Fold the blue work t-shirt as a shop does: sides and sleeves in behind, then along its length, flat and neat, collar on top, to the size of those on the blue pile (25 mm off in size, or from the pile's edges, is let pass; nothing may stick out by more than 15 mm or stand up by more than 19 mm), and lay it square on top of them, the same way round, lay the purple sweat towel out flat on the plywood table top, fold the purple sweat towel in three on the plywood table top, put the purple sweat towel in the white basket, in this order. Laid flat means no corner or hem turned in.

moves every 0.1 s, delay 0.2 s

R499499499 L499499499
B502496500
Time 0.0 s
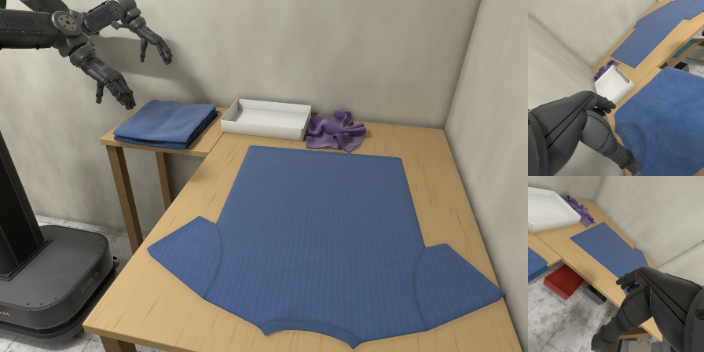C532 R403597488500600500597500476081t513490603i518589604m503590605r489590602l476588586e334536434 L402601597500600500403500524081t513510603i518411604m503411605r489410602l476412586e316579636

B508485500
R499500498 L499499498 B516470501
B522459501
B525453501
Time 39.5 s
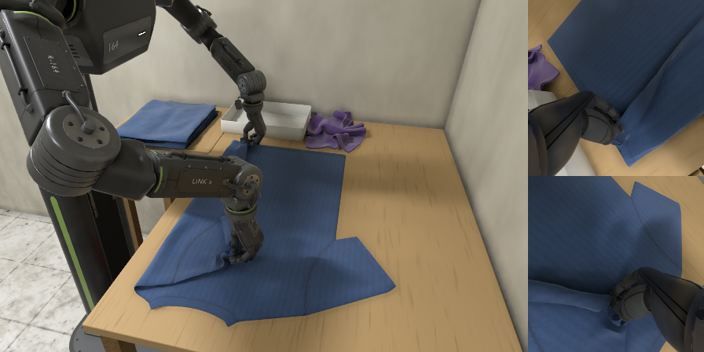C532 R485649404444582513580557480000t511540602i519549606m503549606r490543602l476545592e438564361 L486649531445582514420443519000t515461602i518450606m503453605r490456602l476455592e447566581

R502497500t501485502i499507500m500506500r500507500l500507500 L502497499t498516501i499493500m500493500r500493500l500493500
Rt500495501i500502500m500502500r500502500l501502500 Lt499505500i500498500m500498500r500498500l501497500
R501497499t500494500i500507500m500507500r500507500l501507500 L501497499t500506500i500494500m500494500r500493500l501493500
R501498499t500500499i500501500m500501500r500502500l500503500 L502498499t501500500i500498500m500498500r500497500l500497500
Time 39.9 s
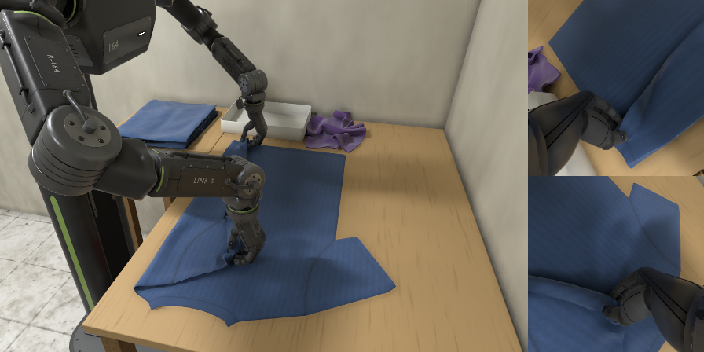C532 R486648403444582513580557480012t513527605i518552606m503552605r490552602l476553592e438564361 L487648531445582514420443519014t512474605i517448605m503448606r490448602l476447592e448567580

R502498499t500495500i500506500m500506500r500507500l500507500 L502498499t501504500i500494500m500494500r500494500l500493500
R502498499t500499500i500501500m500501500r500501500l500502500 L502498499t500501500i500498500m500498500r500498500l500498500
R502498499t500494500i500506500m500506500r500506500l500507500 L502498500t500506500i500494500m500494500r500494500l500494500
R502498499t500495500i500505500m500505500r500505500 L502497500
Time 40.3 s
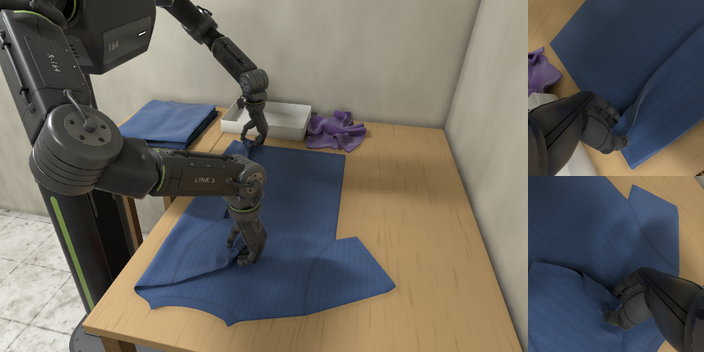C532 R487648403444582513580557480022t513522604i517556606m503556605r490557602l477558592e439563361 L488648530445582514420443519023t513479605i517443605m503443605r490442602l477441592e448567580

R504498499500500499500e504497501 L503498499499500499500
R505498498500500497500e504497500 L505498498499500497500
R508499498499500495500 L508499498499500495500
R510498497499500494500 L510498497499500494500
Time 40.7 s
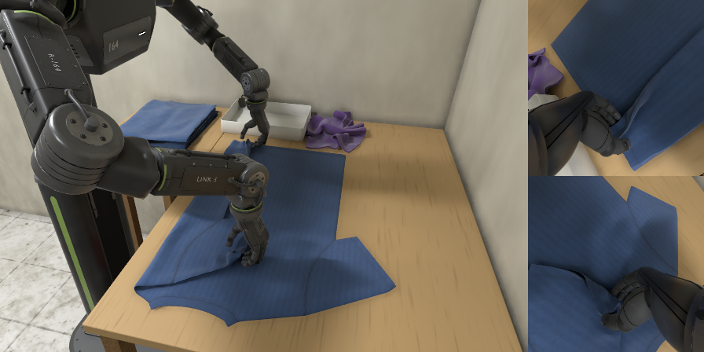C532 R488647403445582513580557480034t513516605i518563606m503563605r490563603l477565592e439563361 L489647530445582514420443520034t513484605i517437605m503437605r490437602l477435592e448567580

R512498497498500493500 L511497497498500493500
R514497496498501492500 L513496497498500492500
R516496496498501491500 L514496497498500491500
R517494496498500490500 L515494496498500490500
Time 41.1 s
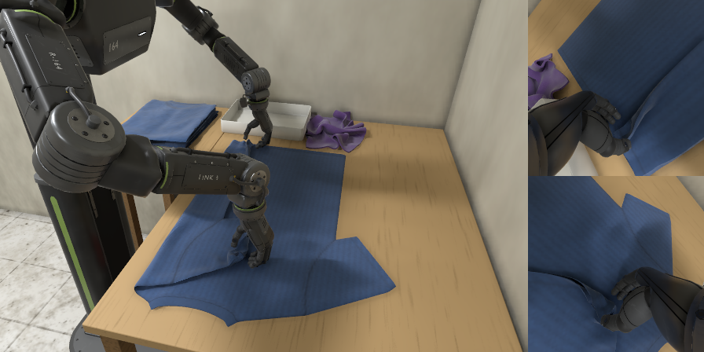C532 R492647402449585512583552480035t513515605i518563606m503563605r490564603l477565592e440562361 L493647529450585512417448520035t513485605i517437605m503437605r490436602l477435592e448567580

R517492496498500490500 L515492496498500490500
R517490496498500490500 L516491496498500490500
R516489495498500491500 L515489496498500491500
R515488495498500491500 L515488496498500491500
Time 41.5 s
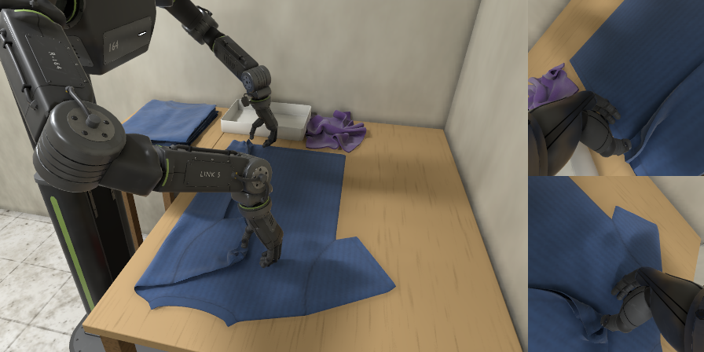C532 R498645401459590510588543478035t513515605i518563606m503563605r490564603l477565592e440562361 L498645528459591510412458522035t513485605i517437605m503437605r490436602l477435592e448567580

R514487496498500492500 L513487496498500492500
R512487497498500492500 L512487497498500492500
R510488498499500493500 L509488497498500493500
R508490498499500494500 L507490498498500495500
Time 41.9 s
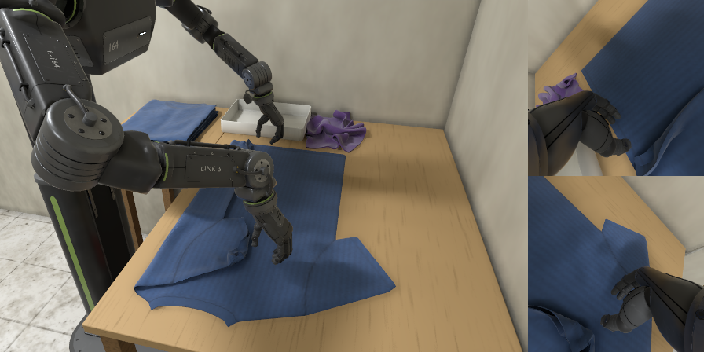C532 R504642399468594508592533477035t513515605i518563606m503563605r490564603l477565592e440561360 L504642527468594508408467523035t513485605i517437605m503437605r490436602l477435592e448566581

R505493498 L504493498499500497500
R502496499 L502496499
hold
hold
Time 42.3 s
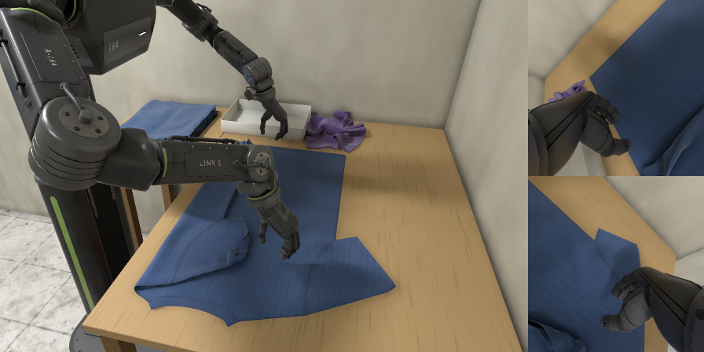C532 R507639398475596507594526477035t513515605i518563606m503563605r490564603l477565592e439560359 L507639526474596506406473523035t513485605i517437605m503437605r490436602l477435592e448565581

hold
R496499501500500499500 L496499501500500498500i500499500m500499500r500499500l500499500
R492499502499500497500t500499500i500501500m500501500r500501500l500501500 L493499502499500497500t500501500i500498500
R488499502499500496500 L490498504499500495500m500499500l500499500
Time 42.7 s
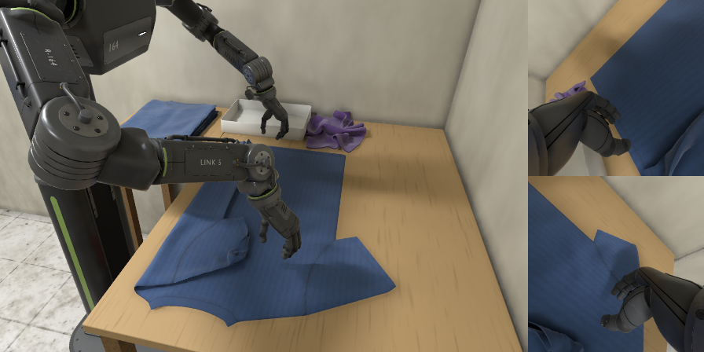C532 R507638398475597507594526477035t513515605i518563606m503563605r490564603l477565592e439560359 L507638526474596506406474523035t513485605i517437605m503437605r490436602l477435592e448565581

R485499503499500495500 L489498504499500494500t500502500i500498500m500498500r500498500l500498500
R484498503498500494500t500498500i500502500m500502500r500501500l500502499 L487497504499500493500
R483498504498500493500r500502500e488500493 L487498505498500493500t500503500i500498500m500498500r500498500l500498500
R482499504498500492500t500497500i500502500m500502500l500502500e487500493 L485498505498500492500m500498500r500498500l500498500
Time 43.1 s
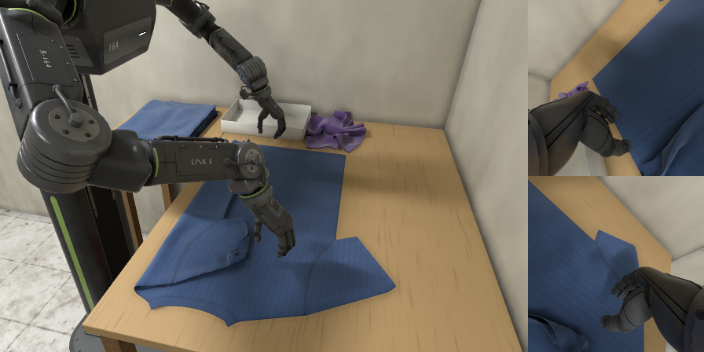C532 R504638399479598505595521476037t512515605i518564606m503564605r490565603l477566592e437560358 L505638527480598505405479523038t513486605i517435605m503435605r490435602l477433592e446563584

R481499504498500491500i500502500r500502500l500502500 L485498505498500491500t500502500i500498500m500498500r500498500
R480498505498500491500t500497500i500502500m500502500r500502500l500502500 L484498505498500491500t500502500i500498500m500498500r500498500l500498500
R479499505498500490500 L484499505497500490500t500502500i500498500m500498500r500498500l500498500
R479499504498500490500t500497500i500503500m500503500r500503500l500503500 L484499505497500490500t500503500i500498500m500498500r500498500l500497500
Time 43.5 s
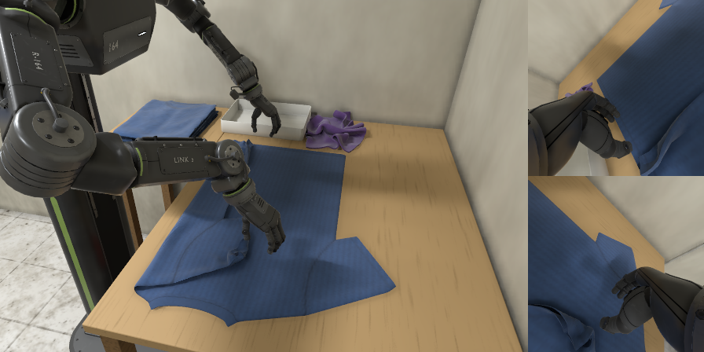C532 R499638400489599503596512476042t512512605i518566606m503566605r490567602l477569592e432561356 L501637529489599503403489524043t512488605i517433605m503433605r490433602l476431592e442559587

R480500504498500490500 L484499505497500489500i500498500m500498500r500498500
R480500504498500490500t500497500i500503500m500503500r500503500l500503500 L485499504498500489500t500503500i500497500m500497500r500497500l501498500
R481500504497500489500 L485500504498500489500e477499502
R482500504497500489500t500497500i500503500m500503500r500503500l501502500 L486500503498500489500t500503500i500497500m500497500r500497500l501498500
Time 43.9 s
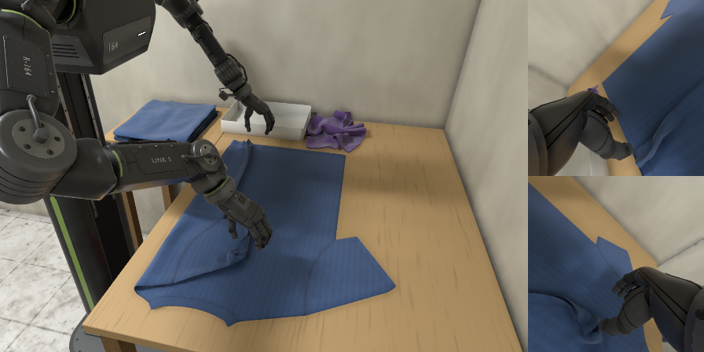C532 R493637402500600500597500476047t512509605i518569606m503569605r490570602l476572592e426562354 L496637530501600499403501524048t512491605i518431605m503431605r490430602l476428592e436556589

R484500504498500489500l501502500 L487500503497500489500l500498500
R485501504498500490500m500502500 L488501503497500489500
R485502504498500490500 L489503503498500490500
R486506503498500490500 L490507503498500490500
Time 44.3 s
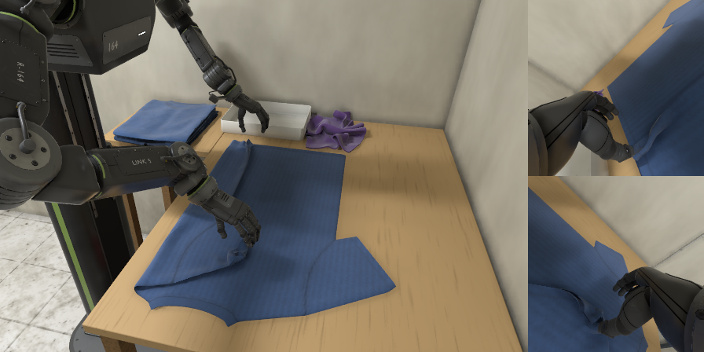C532 R487637403512599497596487476053t512506605i518572606m503572605r489573603l477575592e420565354 L492637531513599496404514524054t512494605i518428605m503428605r490427602l477425592e427556590

R488510503498500491500 L491511502498500491500
R490514502498500491500 L493514502499500492500
R492516502498500492500 L494514501499500493500
R494516501498500494500e498510507 L496515501499500495500
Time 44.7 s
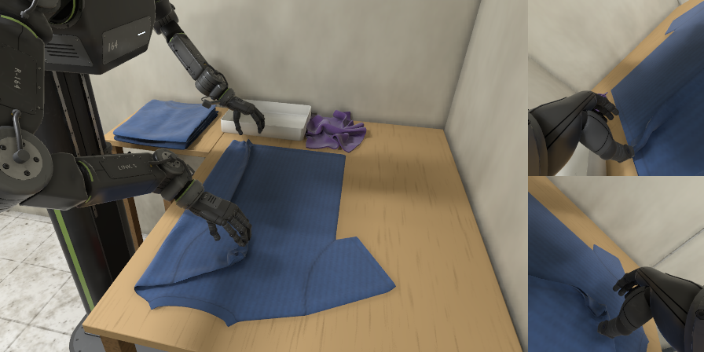C532 R484640404523597494594476477054t512506605i518572606m503573605r489573602l477575592e416568354 L490639532524597493406525523054t512494605i518427605m503427605r490427602l477425592e415561586

R496516501499500496500 L497514500499500496500e484515485
R498514501 L498514500e491513488
R499513500 L499512499e495511490
R499509499 L499509500
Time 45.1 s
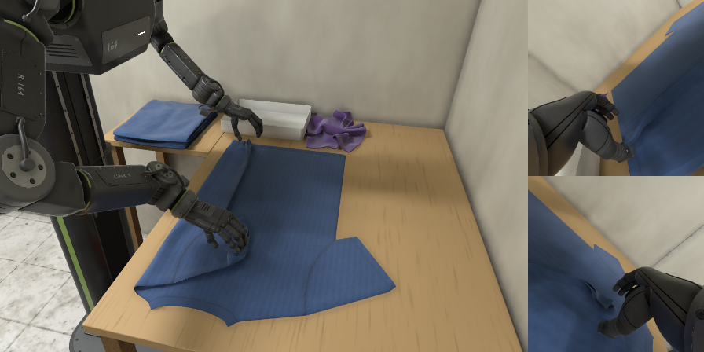C532 R482645405529595493592470477054t512506605i518572606m503573605r489573602l477575592e415571357 L489644532530595492408531523054t512494605i518427605m503427605r490427602l477425592e407567581

R499505500
L499501500
hold
hold
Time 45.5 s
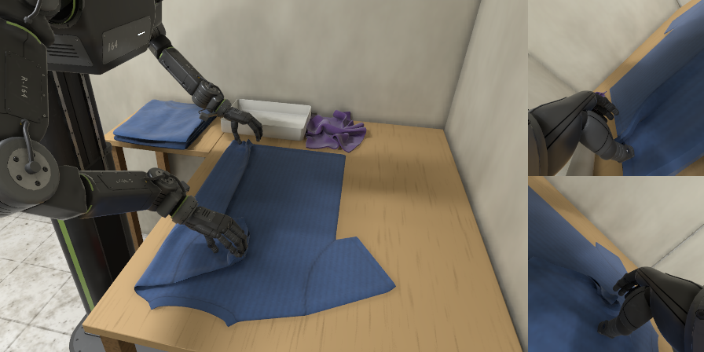C532 R482648405530595493592469477054t512506605i518572606m503573605r489573602l477575592e415573358 L489647532530595492408531523054t512494605i518427605m503427605r490427602l477425592e405570578

hold
R502499499 L502499500
R505499498 L504500499
R508500498 L506500499
R510500498 L508500498
R512500497 L509500498
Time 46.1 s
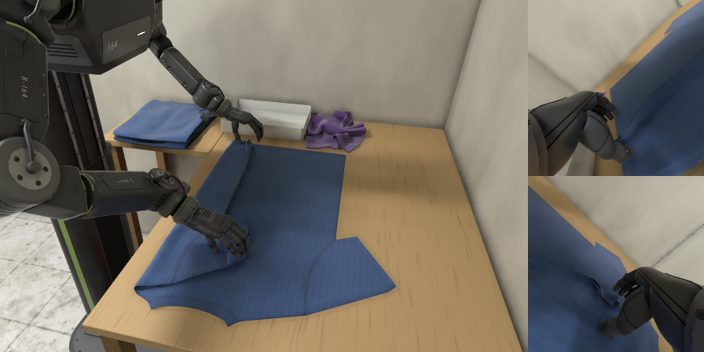C532 R483648404530595493592469477054t512506605i518572606m503573605r489573602l477575592e415573358 L490647532530595492408531523054t512494605i518427605m503427605r490427602l477425592e406570578

R513499496 L510500498
R514499496 L511500497
R515499496 L513500497
R517500496 L513500496
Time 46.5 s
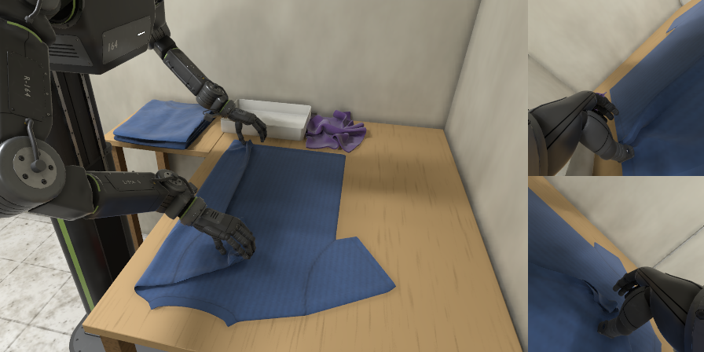C532 R487648403530595493592469477054t512506605i518572606m503573605r489573602l477575592e417573359 L493647531530595492408531523054t512494605i518427605m503427605r490427602l477425592e409571578

R518500495 L514500497
R519499496 L514499497
R519499495e512498503 L514500497
R518499495e512498503 L515500496
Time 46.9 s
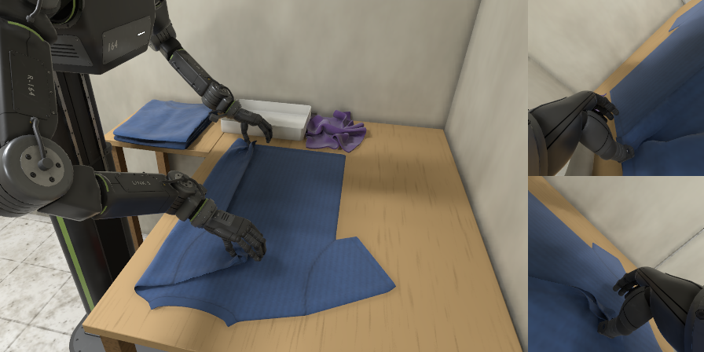C532 R493648402530595493592469477054t512506605i518572606m503573605r489573602l477575592e419573359 L498648530530595492408531523054t512494605i518427605m503427605r490427602l477425592e413572578

R518499495e512499503 L515500496
R517499496e510500503 L514499496
R517499496500500499500e510500504 L513499497
R516499496t501500500 L512499497
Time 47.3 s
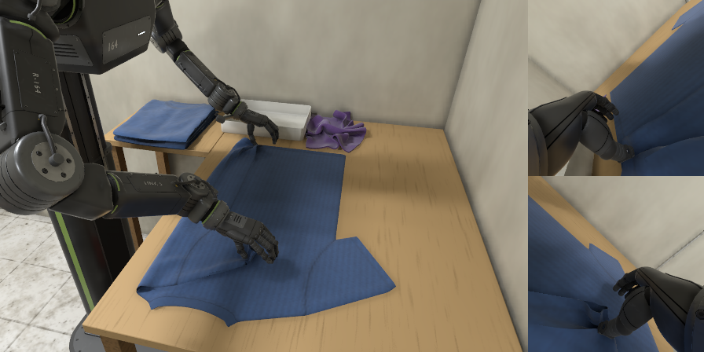C532 R499648400529595493592470477054t512506605i518572606m503573605r489573602l477575592e423572360 L503648529530595492408531523054t512494605i518427605m503427605r490427602l477425592e418574578

R515500496 L511500497
R513500497 L510500497500499500500
R512499497 L509499498
R510499497 L507500498
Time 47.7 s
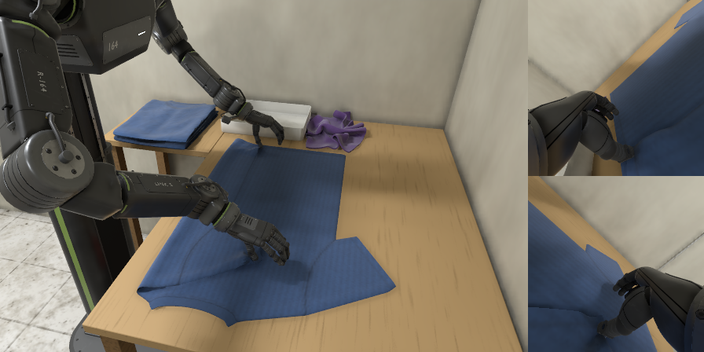C532 R505648399530595493592469477054t513506605i518572606m503573605r489573602l477575592e426572361 L507648528530595492408531523054t512494605i518427605m503427605r490427602l477425592e422574578

R508499498 L506499498
hold
hold
hold
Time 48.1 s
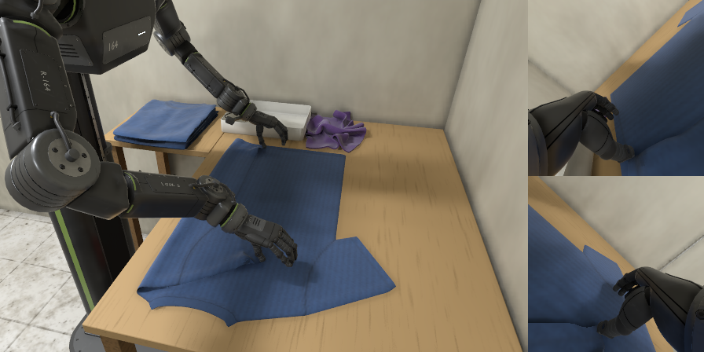C532 R509648398530595493592469477054t513506605i518572606m503573605r489573602l477575592e428572362 L510648527530595493408531522054t512494605i518427605m503427605r490427602l477425592e425575577

hold
R501495499500500501500t500502500m500499500r500497500l500496500 L501495499500500501500
R503490499500500502500t500507500i500497500m500498500r500495500l500494500 L503490499501500502500t500499500r500501500l500501500
R506485499500500503500t500502500i500499500m500499500r500497500l500498500 L506485498501500503500t501494500i500503500m500502500
R508482499501500503500t500509500i500495500m500497500r500496500l500497500 L507483498501501504500t500498500i500502500r500502500l500501500
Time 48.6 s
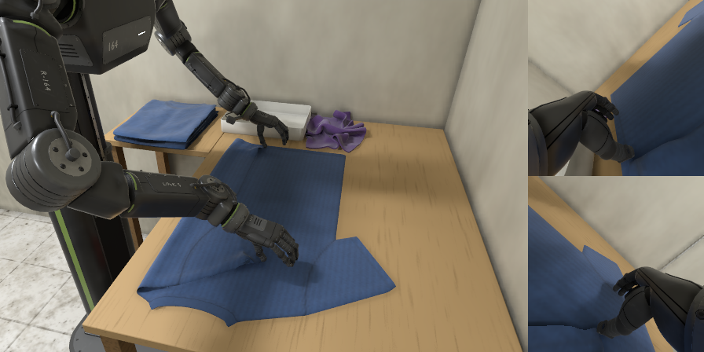C532 R509647398530595493592469477053t513506605i518572606m503572605r490572602l477572592e428572362 L510647527530595493408531522054t512494605i518427605m503427605r490427602l477425592e426575577

R509479498501500504500t500498500i500500499m500499500r500502500l500503500 L509479497501501505500t500494500i500503500l500501500
R511477497501500505500t500499500i500499500m500499500r500501500l500501500 L510478497501501505500t500501500i500501500m500502500r500502500l500502500
R513476497501500506500i500501500 L513476497501500506500t500501500
R516476497502500506500t500499500i500499500m500499500l500499500e515482495 L515476496501500506500t500501500m501500500r500502500l500502500
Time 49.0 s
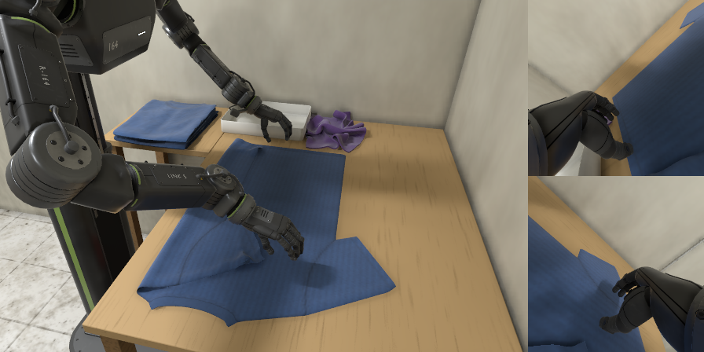C532 R512642397526596493593473477046t513511605i518569605m503570605r490569603l477571592e430569361 L513641526526596494406526523048t513490605i518430605m503429605r490429602l477427592e432571581

R518476497502500505500e517482496 L518477496502500506500i500501500m500501500l500501500
R520476497501500505500t500501500i500498500m500498500r500499500l500499500 L520477495502500505500t500498500i500502500m500502500r500502500l500501500
R523476496501500504500t500506499i500497500l500499500 L523477494501500505500t500494500i500503500
R525477495501500505500t500501500i500498500m500498500r500498500l500498500 L525476493501500504500t500498500i500502500m500502500r500502500l500501500
